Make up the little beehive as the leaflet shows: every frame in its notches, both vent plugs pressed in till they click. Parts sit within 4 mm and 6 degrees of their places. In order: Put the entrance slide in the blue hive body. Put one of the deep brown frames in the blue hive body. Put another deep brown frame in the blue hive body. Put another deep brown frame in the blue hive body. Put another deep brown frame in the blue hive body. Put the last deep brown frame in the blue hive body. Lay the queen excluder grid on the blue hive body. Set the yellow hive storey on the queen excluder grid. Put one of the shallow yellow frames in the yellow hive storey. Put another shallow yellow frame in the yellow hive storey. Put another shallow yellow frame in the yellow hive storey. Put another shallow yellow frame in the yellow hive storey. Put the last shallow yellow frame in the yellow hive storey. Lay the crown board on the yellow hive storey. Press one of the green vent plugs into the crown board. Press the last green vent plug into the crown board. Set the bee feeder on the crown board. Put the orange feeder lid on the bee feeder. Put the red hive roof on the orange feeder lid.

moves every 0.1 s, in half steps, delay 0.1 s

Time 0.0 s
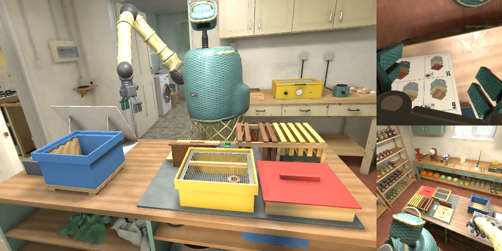C519 R413577546501600500576499435112e409436633

hold
R500484500
R502462501
R503436499
R502418501e512486554
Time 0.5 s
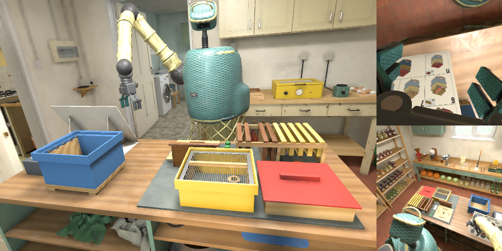C519 R414570546500600499576499435112e411434638

R500414500e511488556
R500424500e512490545
R501444498
R501460498
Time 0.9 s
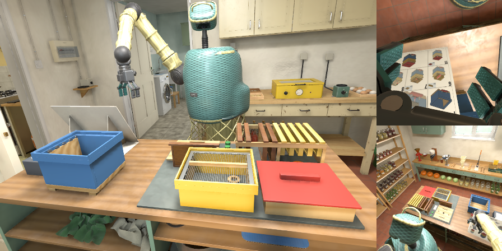C519 R413553546500600499576499435112e413432648

R501476498
hold
hold
hold
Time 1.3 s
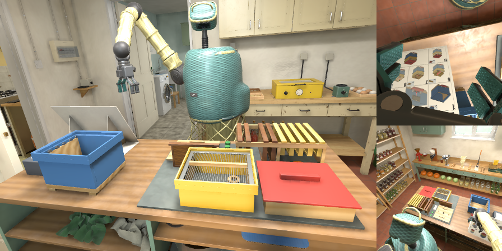C519 R413550546500600500576499435112e414431649

hold
B500500504
B500500513
B500500526
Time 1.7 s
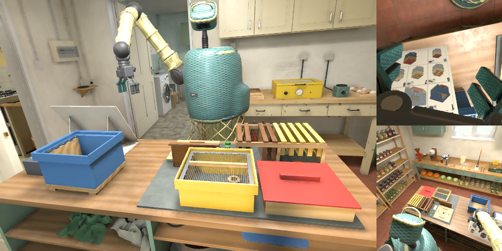C519 R415550544501600499577499436112e414431647

R502500496 B500500540
B500500552
R504500497 B500500561
B500500568
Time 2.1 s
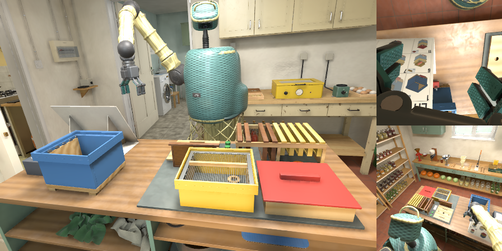C519 R428551526501600500585499448112e412431629

B500500574
R503498499 B500500577
B500500576
B500500574
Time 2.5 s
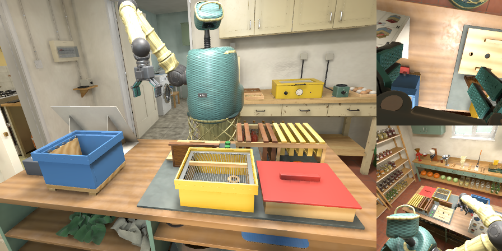C519 R454550505500600500595500468112e416431601

R500500500 B500500570
B500500562
B500500552
R499498502 B500500541
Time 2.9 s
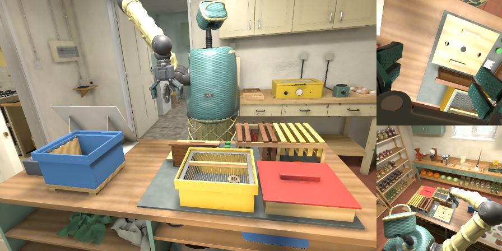C519 R479551491500600500599500486112e423431578

B500500528
R498500504 B500500515
R496500503
hold
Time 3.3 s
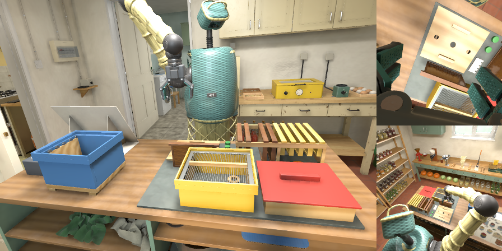C519 R486550488500600500600500492112e426431573

hold
hold
R499500497500502500460
R481500489500508500460
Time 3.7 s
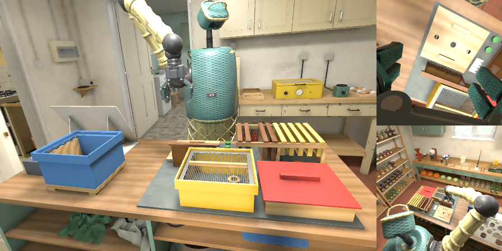C519 R486550488501600500600499491111e426431573

R461502479500518500460
R441502465500526500460
R428502457500534500467e489508495
R419502452500536500500e488510492
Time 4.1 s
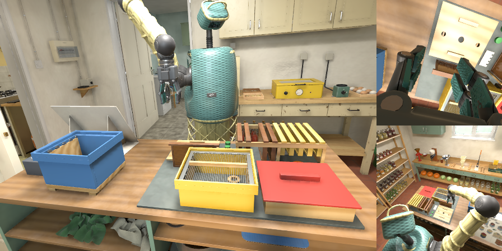C519 R474551481501600500596499473042e424432572

R417504451499538502500e491508491
R418504450499538502500
R420502450499538502500
R419502452499538502500
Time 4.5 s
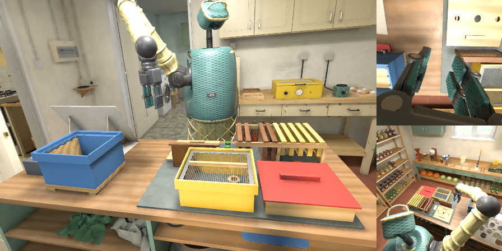C519 R456552470501600500585499447039e422434569

R417502451499538502500e496512480
R417502451499538502500e493516477
R417504451499538502500e495514473
R419504452499538502500e499514471
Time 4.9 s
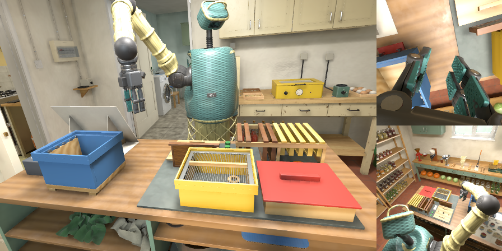C519 R438552460501600500567500426039e421437564

R420502450499538502500e499516469
R420502450499538502500e499520466
R417502451499538502500
R419504452499538502500
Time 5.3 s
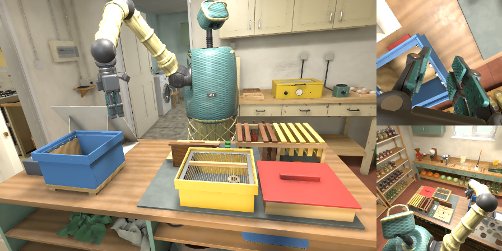C519 R421553449501600500543500410039e420442557

R419502452499538502500
R420502450499538502500e494532462
R420504450497536501500
R417506451497536501500
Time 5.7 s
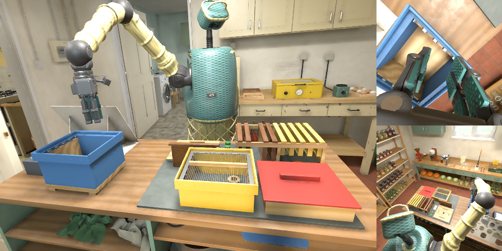C519 R403554438501600500516500401039e419449548

R419508452499538502500
R421514451499538502500
R427520454499536502500
R434530462499530502500e488552456
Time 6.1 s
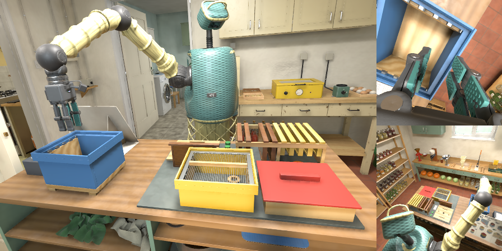C519 R386557428501600500488500401039e418459537

R448536469499524502500e486548464
R471534482499514502500
R489528490499506502500
R499514497
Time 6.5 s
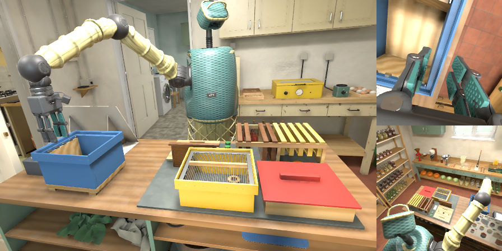C519 R378564423500600500476501403039e416467531

hold
hold
hold
hold
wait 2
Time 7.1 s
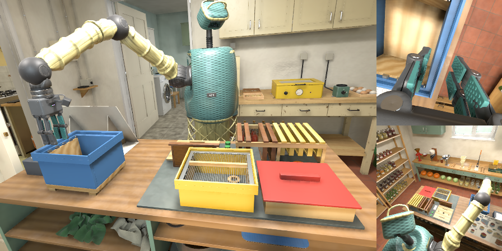C519 R378565423500600500476500403039e416467531

R504498502
hold
hold
hold
R502514496
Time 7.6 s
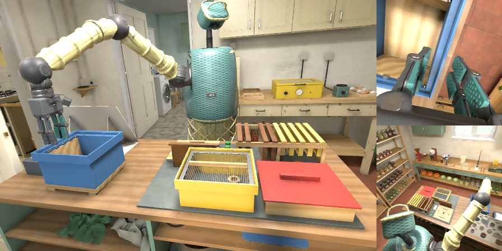C519 R378565423500600500476500403039e416467531

R501532494498502499500
R501548494
R501550498501500498500
R502546501
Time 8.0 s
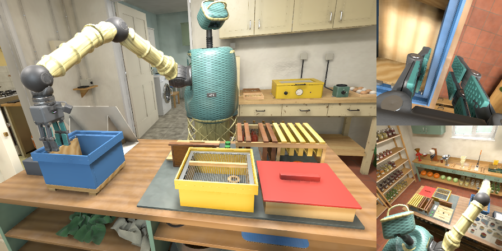C519 R378574422501600500476500403039e415471528

R502538501
R502532501
R502532501
R502528501
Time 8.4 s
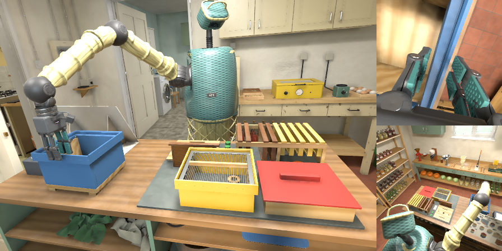C519 R378582422501600500476500403039e414475526

R502522501
R502510501
R502502501
hold
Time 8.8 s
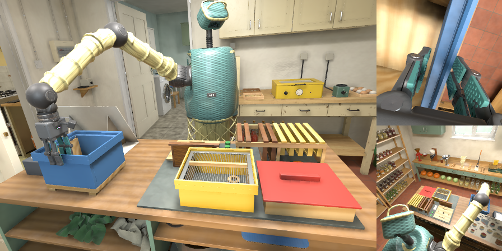C519 R378585422501600500476500403039e414476525

R502500501500500500473
hold
hold
hold
hold
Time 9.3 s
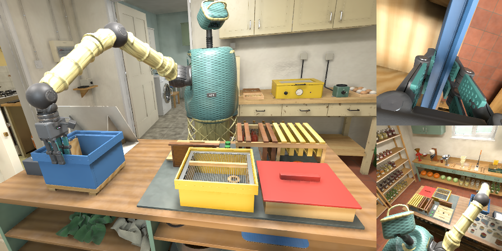C519 R378585422501600500476500403023e414476525

hold
R499498497499506502500
R497498496499514502500e497506496
R495498493499522502500
R495498493500522500500
R496498494500522500500
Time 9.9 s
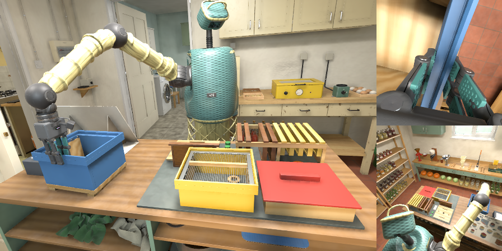C519 R377585421501600500467500406023e414477524

R495498496500522500500
R495498496500522500500
R495498497499524502500
R496498498499522502500
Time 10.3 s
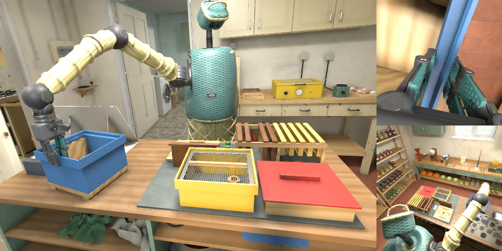C519 R376585420501600500455501411023e416478523

R498498499499518502516
R501498498500510500500
hold
R500500500499502502500
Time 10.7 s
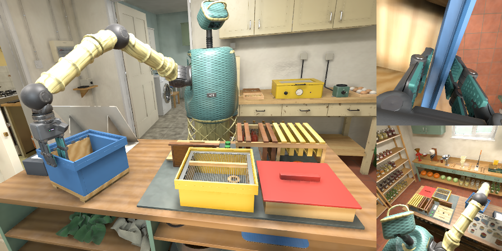C519 R375585420501600500446501416039e416478522

hold
hold
R502498501
hold
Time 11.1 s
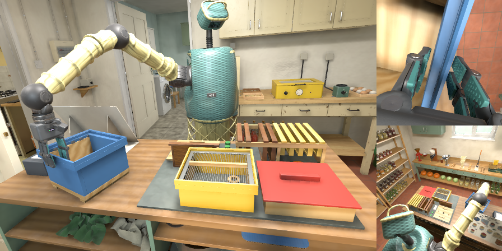C519 R375585420500600500446500416039e417478522

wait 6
R502498501500500500473
hold
hold
hold
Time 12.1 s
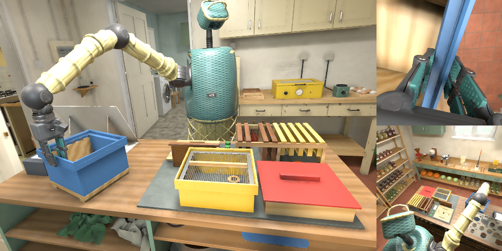C519 R375585420500600500446500416023e417478522

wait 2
R500498500500506500500
R498498499500508500500
R498498499500512500500
R498498499500514500516
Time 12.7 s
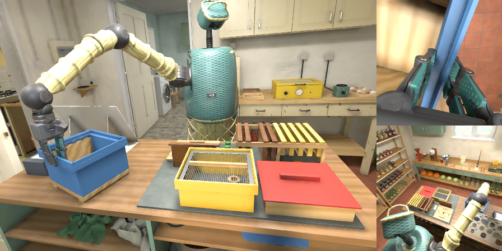C519 R375585420500600500445500417023e417478522

hold
hold
hold
hold
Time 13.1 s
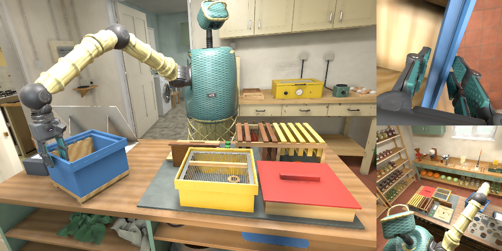C519 R375585420500600500441500420039e417478521

hold
hold
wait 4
R502474501
R502448501
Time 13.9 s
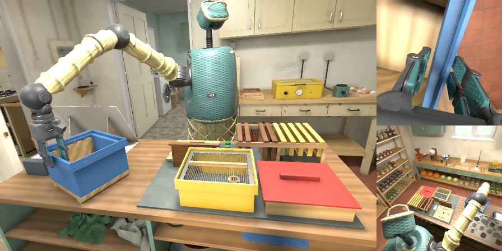C519 R374584420501600500440500420039e417477522

R505428503
R513426504501500498500
R536436508498498495500
R561452516495496491540e504448537
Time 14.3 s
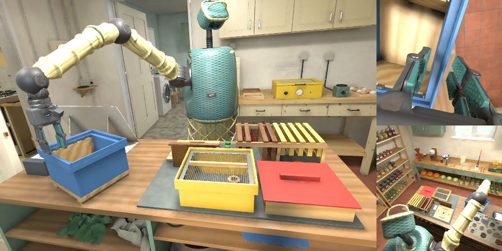C519 R378569421502600499441501419039e420470526

R587470526494494488540e503444544
R602482529495492487540e505448545
R608494529495492487526
R606502529494492484500
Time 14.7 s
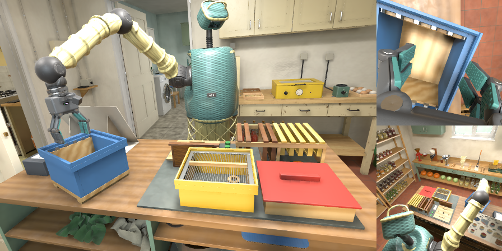C519 R398565426511599495445502416091e421458535

R608506529493492483500
R605506530494494484500e493474534
R606506529494494484500
R608508529494492484500
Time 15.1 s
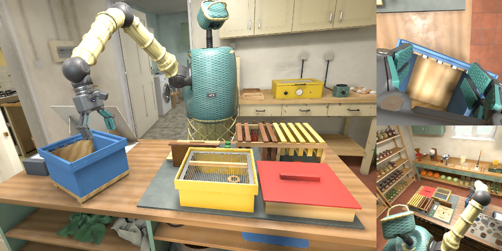C519 R421566433522597491450504414091e421451543

R608508529494492484500
R608506529493492483500e488490525
R608506529493492483500e483496523
R606506529494492484500e485498517
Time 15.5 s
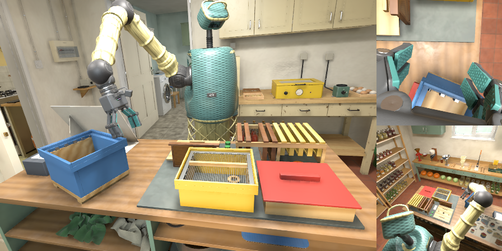C519 R444568440533594488456504410091e420448548

R606506529494492484500
R608508529493492483500
R608508529493492483500
R608506529494492484500e484508501
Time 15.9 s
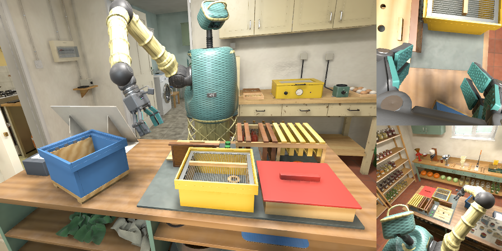C519 R467569446543589486461504408091e419448550

R609506528494492484500e484512497
R609508528493492483500e486516493
R608508529493492483500e485520489
R607508531494492484500e485522484
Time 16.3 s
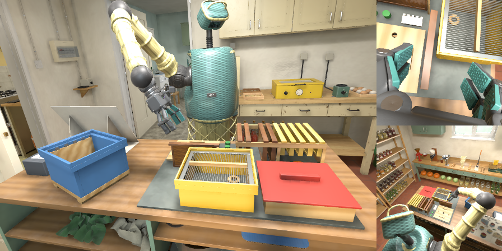C519 R490571453554583485467504406091e417450548

R606506529494492484500e485526480
R606508529493492483500e487530476
R606510529493492483500e488534470
R606512529493494483500e489540462
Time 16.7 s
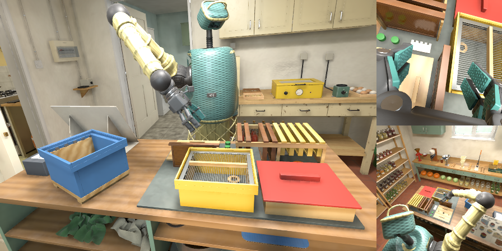C519 R512572459563576484473502404091e416455543

R604518528493494486500e490548455
R597526524493494486500e493554450
R581534521495494487500e493558450
R559540515496494489500
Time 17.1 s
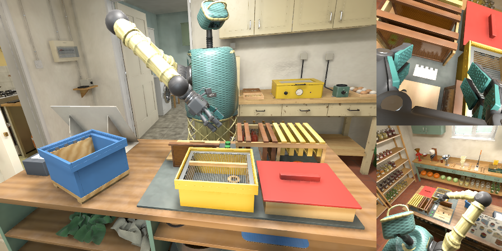C519 R532577465570569484477501403091e416464533

R535538510
R516532503
R506518501499500497500
hold
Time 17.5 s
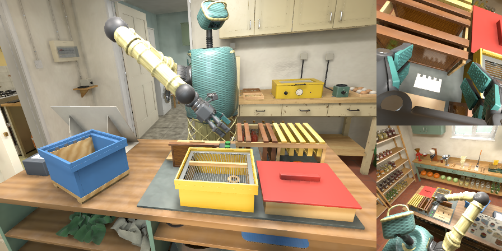C519 R537583466573567485479500402091e416471528

hold
hold
hold
hold
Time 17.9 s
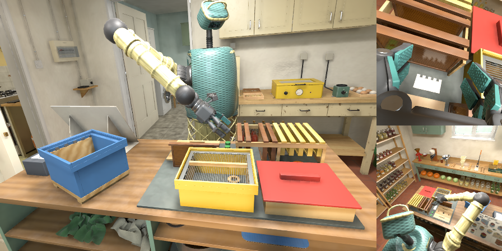C519 R537583466573567484479500402091e415472528

R500502500
hold
R500500500
hold
R500500500
hold
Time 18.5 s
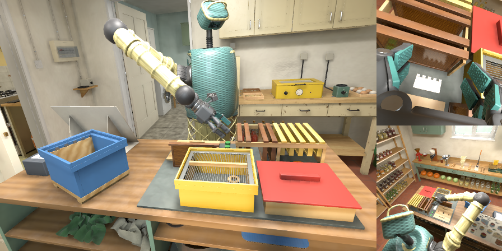C519 R537584466573567484479500402091e415472527

R500510500
R498528504
R497550505
R497566505
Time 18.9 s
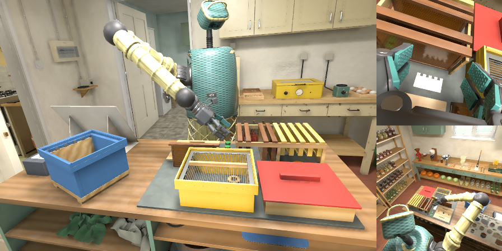C519 R537589467573567485479500402091e414476525

R497572505501500498500
R498568504
R499564502500500500500
R500560500
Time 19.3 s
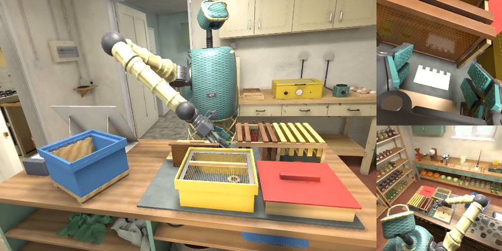C519 R536604467573566485479501402091e412488519

R502550501
R500538500
R499526502
R499520502
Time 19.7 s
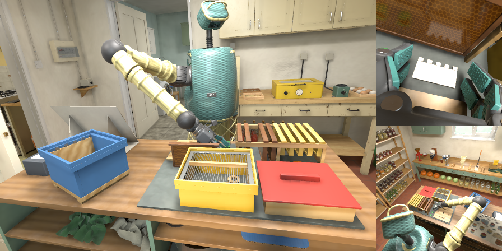C519 R536613467573566485479501402091e412496515

R500514500
hold
hold
R502500501500500500478
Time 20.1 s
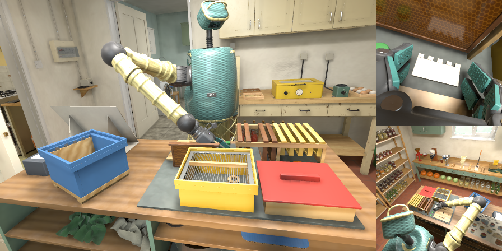C519 R536615467573566485479501402091e411498515

hold
hold
hold
hold
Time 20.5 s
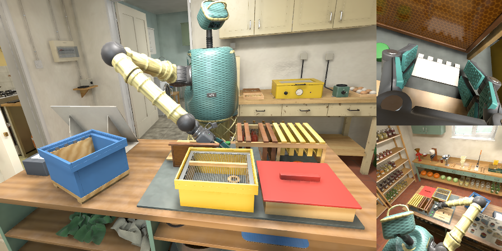C519 R536615467573566485479501402079e411498515

hold
R502482501
R502458501
R502428501
R500408500
